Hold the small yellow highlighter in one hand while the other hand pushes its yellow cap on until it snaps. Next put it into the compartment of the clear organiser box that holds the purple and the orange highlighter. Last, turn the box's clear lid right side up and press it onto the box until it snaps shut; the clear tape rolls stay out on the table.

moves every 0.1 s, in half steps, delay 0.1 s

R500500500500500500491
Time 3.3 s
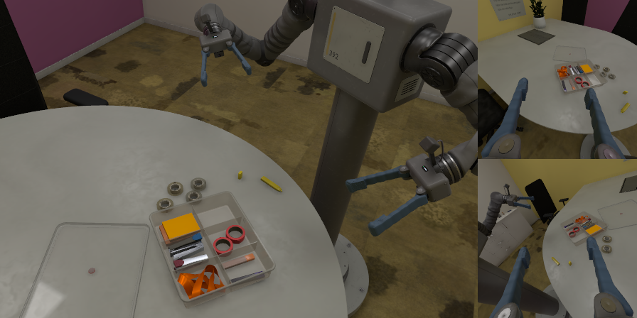C540 R502657523526533409405523481124e538685624 L574657395414549485491513599124e698665433

R498512497505496504500 L480512517499506494500
R495530492511490510482 L449530543498514485500
R493546488517484516500 L420544568495522477500
R492554486521482518474 L405552582495526473500
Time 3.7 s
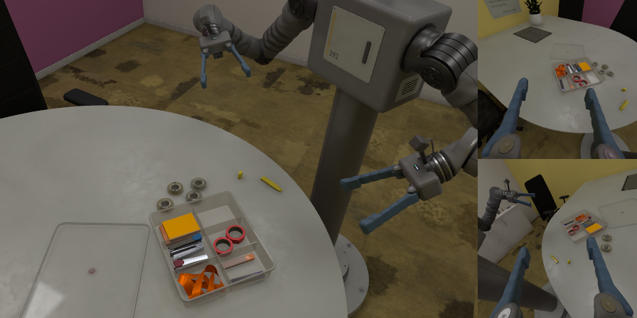C540 R502661522529539412405520477107e534682626 L567661400416554490498515599124e695661425

R492552486521482518500 L411552581495526473500
R492546486519484516500 L422548572497524476500
R493542488516486514491 L435544562496522479496e414460415
R494542490516486514500 L437544565496522479500e392514440
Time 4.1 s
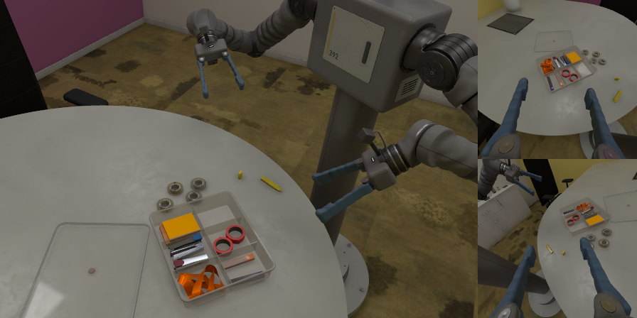C540 R501669519533551420406514470089e526676628 L553669413424565499514517598124e683649406

R493546488517486516500 L433548574497524476500e368548455
R493550488518484517491 L431550590496526474500e350558464
R492552486521482518500 L435552604495528473493
R492554486522482520491 L447554615494528471482
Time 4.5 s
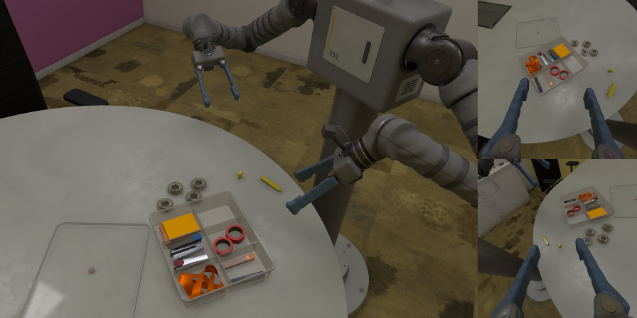C540 R499677517535561429408509462080e518671627 L542677426435575507529516594113e660657400

R489556486522482520500e448472481 L459554624495528470500
R489556486522482520491e452478476 L471554628496528472487
R489556486522480520500 L485552632495526473500
R489556486522480520491 L495548635496526474485e374504505
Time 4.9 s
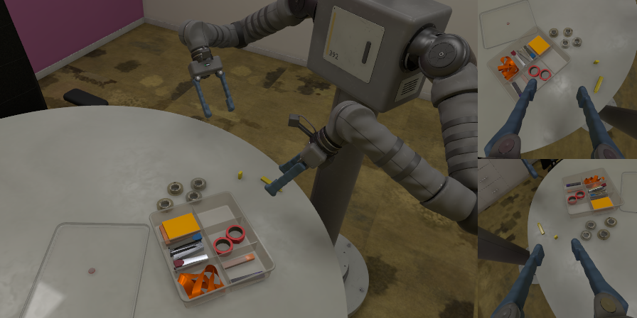C540 R498686515535573442412504453062e509667624 L537686447450585514546513588089e637662399

R488556489522480520500 L502546635496526474500e372480499
R488556489522482520491 L503546634497524476486e370462499
R489554486522482520500 L507548632497524476500e364454505
R489554486520482521492 L509552631497524476485e363462519
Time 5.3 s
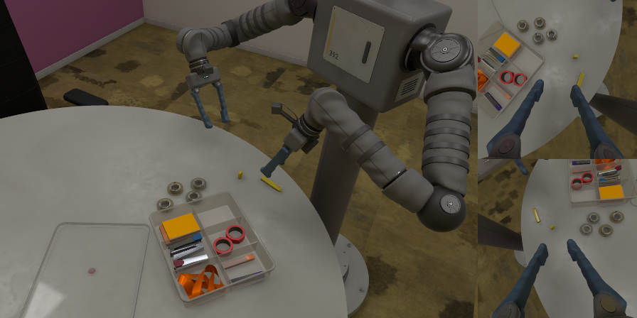C540 R496696513532584455417502444043e502664618 L537694469464592517559508581061e615658399

R489554486522480520500 L508560627497524476500e366470534
R489554486519480519493 L508572611498520478488e389482541
R490548487519482516500 L505588580499514484500e428498535
R491540489516486514500 L503588547501508490500
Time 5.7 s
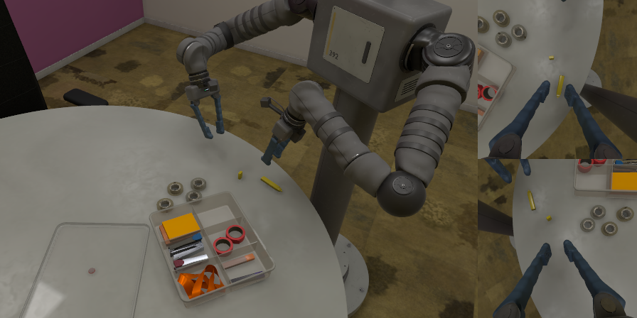C540 R494705510527592470425500434028e497663610 L538708489479596519569501573034e595654405

R495528492512490511500 L503566524
R497518495 L503538512502502499500
R499508498503498505500 L503516505500502500500
R499504498501498502497 L501506502
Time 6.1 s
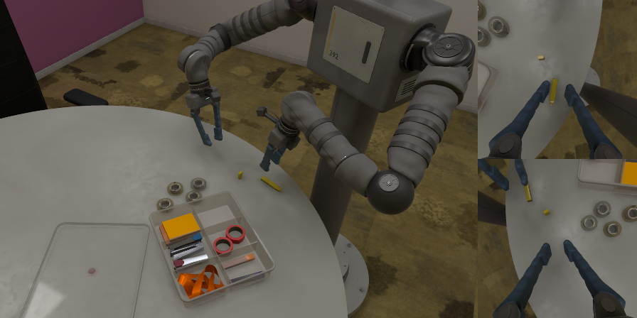C540 R493708509524594475427500432028e494663606 L538714491480596519570500572034e594657407

hold
R500500500500500500500
R500500500
hold
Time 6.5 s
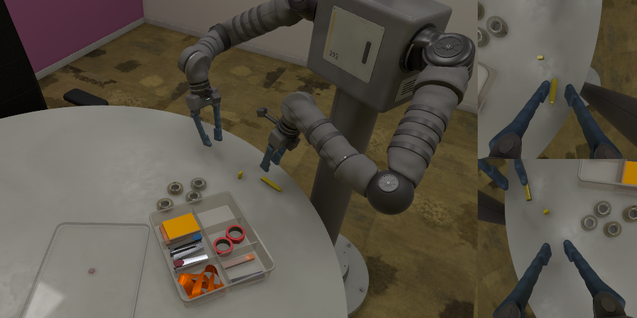C540 R493709509524594475427500431025e494663606 L538714491480596519570500571034e594657407

hold
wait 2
L499532494497500495500e492500505
L495562489492500491500e482494509
L494580490492500491500e481502514
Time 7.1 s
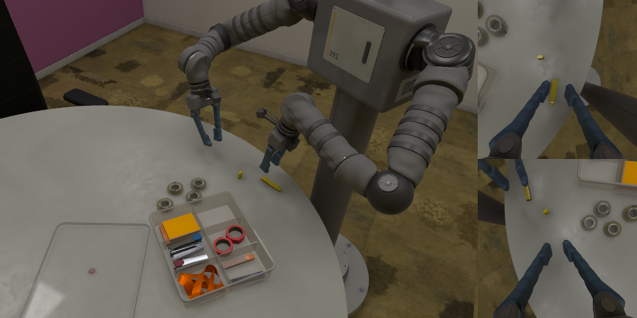C540 R493709509523594475427500432025e494663606 L538720490483597517570500571034e593657408

L494578494493500493500
L497560499
L500542500
L500524500
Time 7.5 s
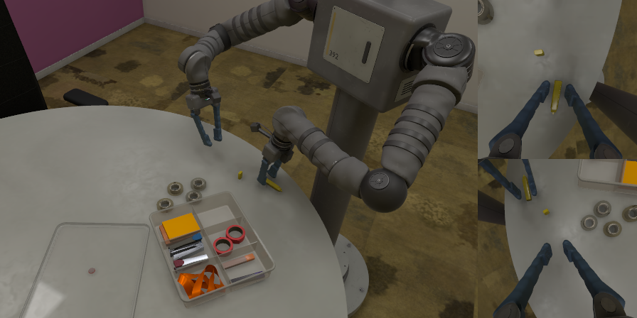C540 R493709509523594475427500432025e494663606 L537729490486598515570499572034e592659410

hold
hold
L500502500500500500497
hold
hold
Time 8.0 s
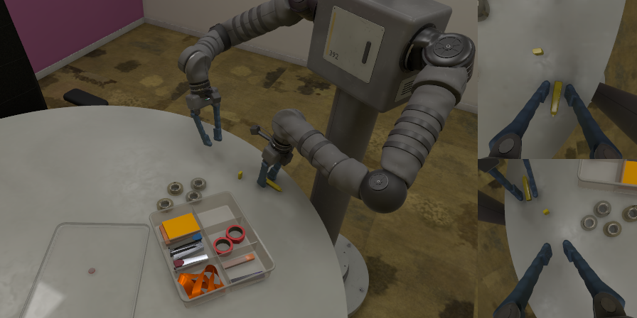C540 R493709509523594475427500432025e494663606 L537730490486598515570500572034e592660410

L500502500500500500496
hold
L500502500500500500503
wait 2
L500502500501500502490
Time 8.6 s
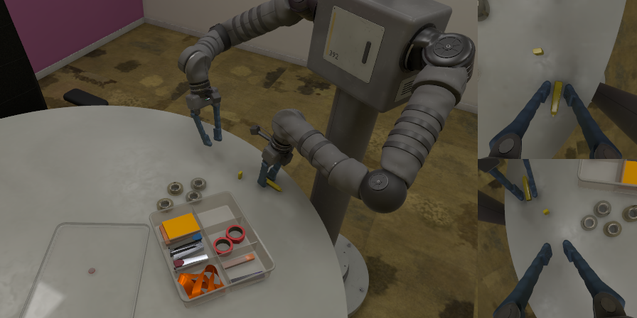C540 R493709509523594475427500432025e494663606 L537730490486598514570500572030e592659410

L501502502501500502490
L501502502500500500490
L501502502500500500490
L498502501500500500472
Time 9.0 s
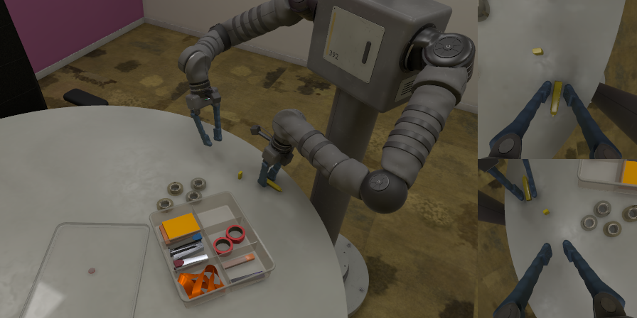C540 R493709509523594475427500432025e494663606 L537731490485598515570500572022e592660410

hold
hold
hold
hold
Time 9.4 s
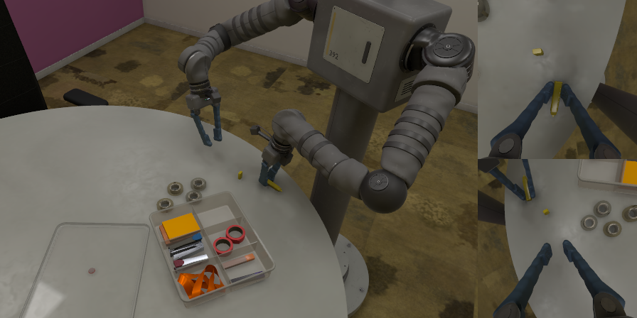C540 R493709509523594475427500432025e494663606 L537731490485598515570500571016e592660411

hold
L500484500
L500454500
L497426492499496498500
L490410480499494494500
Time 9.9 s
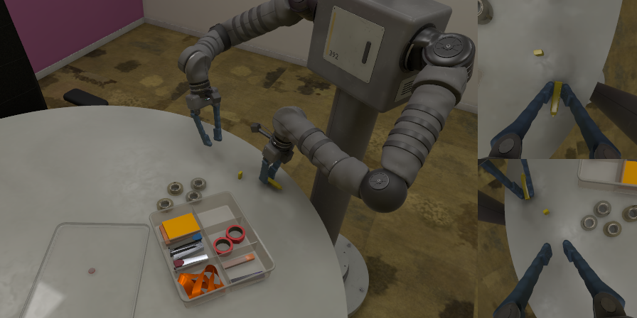C540 R493709509523594475427500432025e494663606 L537725490485598515570500572016e591657409

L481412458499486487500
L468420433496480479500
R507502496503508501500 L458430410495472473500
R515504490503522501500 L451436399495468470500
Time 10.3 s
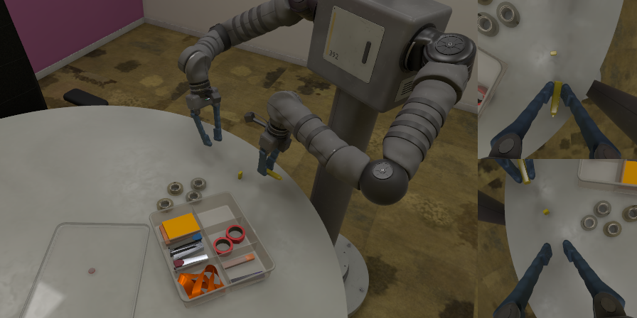C540 R493709509523594475426500432025e494663606 L533711480493599512562495578016e587646406

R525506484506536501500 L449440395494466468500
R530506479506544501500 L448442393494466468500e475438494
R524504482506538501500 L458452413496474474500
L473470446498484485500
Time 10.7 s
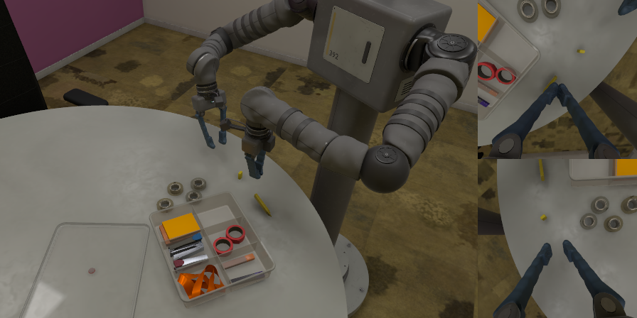C540 R498710506517595474413502451025e496667604 L524701462510599510543487589000e583636404

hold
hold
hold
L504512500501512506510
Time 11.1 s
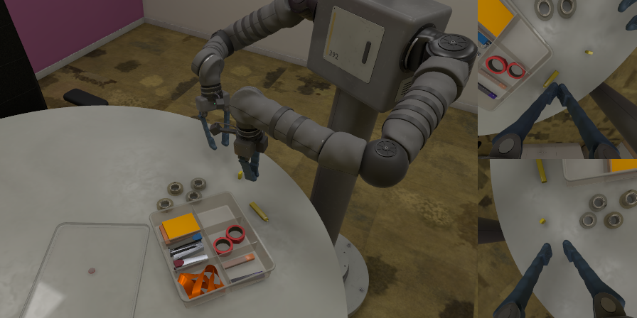C540 R498710506516595474412502453025e497667604 L523700461511599509542487590000e583634404

L509522499504524514513
L512532497504534518500
L512534497505536520519
L512534497505538520500
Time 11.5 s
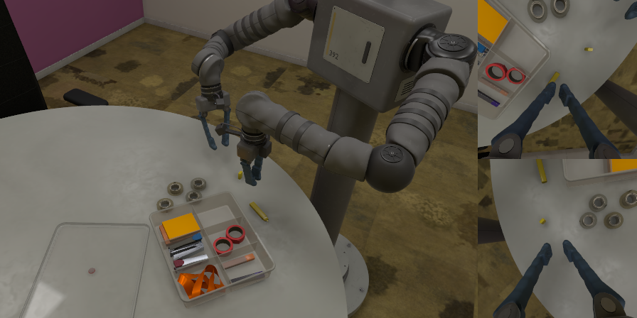C540 R498710506516595474412502453025e497667604 L524704460504599510556489582019e587637402

L512534497505538520507
L512534497505538520500
L512536497505536520505
L512534497505534520500
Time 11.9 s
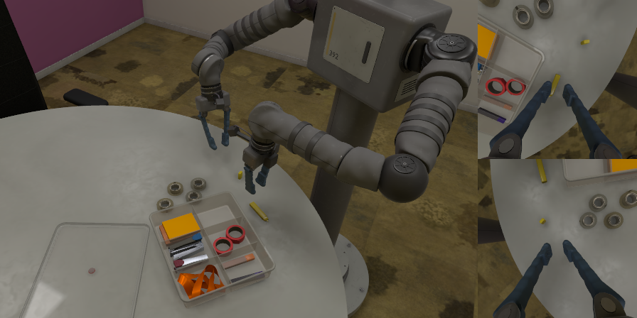C540 R498710506516595473412502453025e497667604 L526710460495599513573494568031e595640399

L512530497506532517500
L509520499503524512500
L506514499503516508500
hold
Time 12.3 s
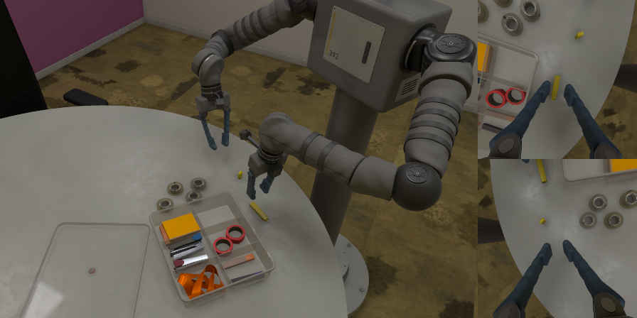C540 R498710506516595474412502453025e497667604 L528714459489598517583499556031e600643397

hold
hold
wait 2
L497530502
L495560503500498500500
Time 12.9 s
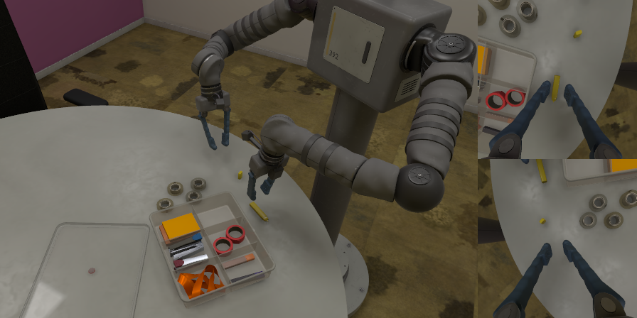C540 R498710506516595474412502453025e497667604 L528715459489598517584500555031e601643397

L495580508
L495578508
L496562505
L499542503
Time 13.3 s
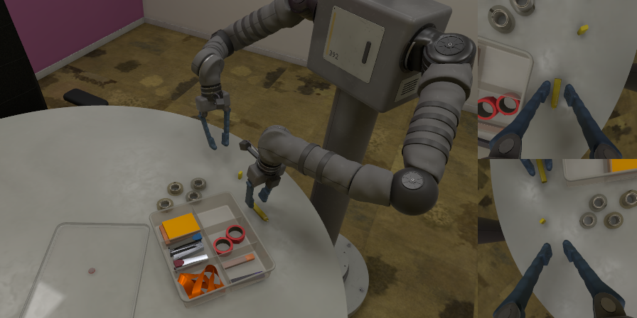C540 R498710506516595474412502453025e497667604 L527726460489598517583499555031e600650400

L498524501
hold
hold
L500502500
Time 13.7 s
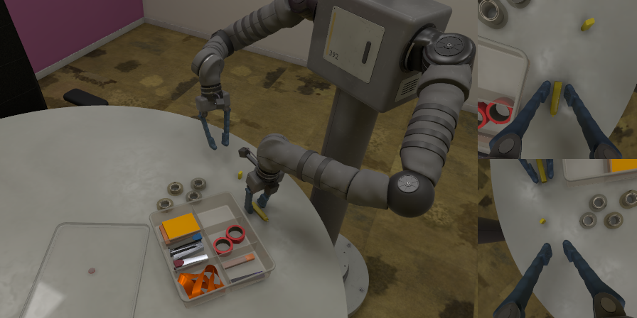C540 R498710506516595474412502453025e497667604 L527730461489598517583500555031e601651401

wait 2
L500502500500500500490
L500502500500500500490
L500502500500500500490
hold
L500500500500500500479
hold
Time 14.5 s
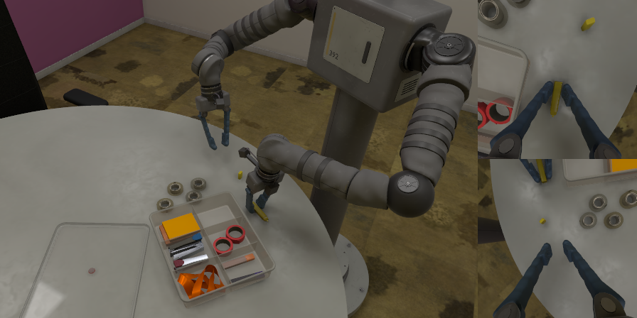C540 R498710506516595474412502453025e497667604 L527731461489598517583500555021e601651401

hold
hold
hold
hold
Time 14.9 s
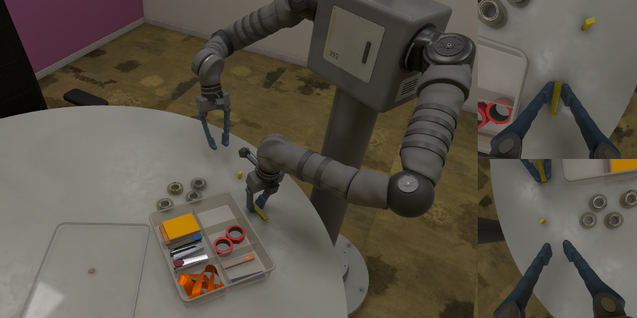C540 R498710506516595474412502453025e497667604 L527731461489598517583500555016e601651401

L500484500
L500452500
L494422494499496498500
L484404486499492494500e481452488
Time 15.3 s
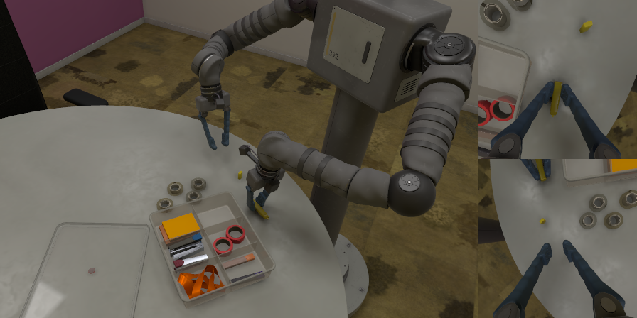C540 R498710506516595474412502453025e497667604 L527725460489598517583500556016e600648399

R505502497500508500500 L467404469497484488500
R515504490503522501500e497500492 L450414453495476480500
R525504484506536501500e494498487 L434422440491470475500
R530504479507544500500e488496481 L427430435491466470500
